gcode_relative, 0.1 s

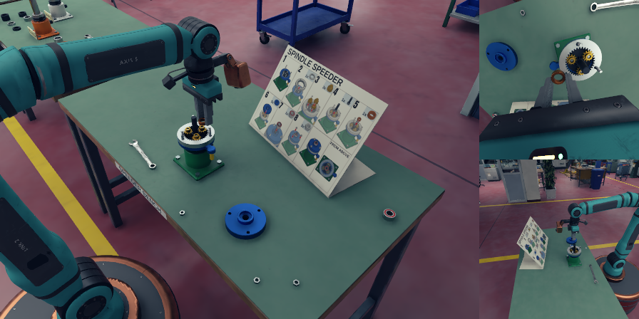R 519 58 205, 1 -1 -100, -10 99 -1, 25. Camera 118 -678 789, 43 61 -66, 82 -58 -1

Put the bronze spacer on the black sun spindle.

G91 G1 X0.7 Y10.6 Z-2.5 A0.0 B0.0 C0.0 S21.0
